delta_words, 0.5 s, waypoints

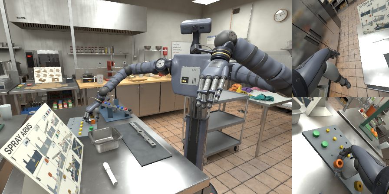R -373 456 1042, 1 100 0, -81 1 -59, 40, tips 15 19 124, 23 74 126, 6 75 125, -10 40 66, -21 39 59. L 205 147 517, 0 100 0, 60 0 80, 96, tips 15 12 123, 21 -106 124, 4 -106 125, -13 -107 122, -28 -104 102. Base. Camera 1392, 0 26 97, 100 -1 0

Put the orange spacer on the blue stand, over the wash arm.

R up 1 near 1 cw 1 close 15t500507500i500491499m500491500r500500500l500500501 L left 1 B500500500
